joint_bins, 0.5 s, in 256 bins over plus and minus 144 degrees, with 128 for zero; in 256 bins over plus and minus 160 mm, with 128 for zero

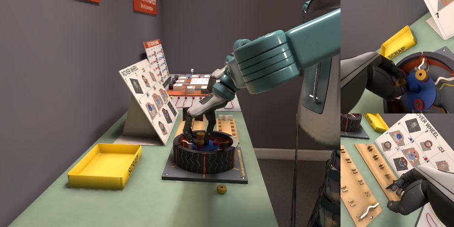R joints -12 47 19 125 57 -72 -5, 381 -375 108, 0 0 -100, 94 34 0, 24, tips 15 27 124, 24 66 125, 6 66 125. L joints 75 24 -99 112 31 -95 111, 448 78 79, 1 -1 -100, -95 -32 0, 17, tips 14 -31 124, 24 -63 125, 7 -63 125. Torso joints 341. Base. Camera 421 888 387, 13 -95 -27, -99 -13 -2

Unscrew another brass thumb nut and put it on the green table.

128 128 128 128 128 128 128 64 128 128 128 128 128 128 128 128 128 128 128 128 128 128 129 127 7 126 140 132 129 123 129 128 124 130 128 128 128 128
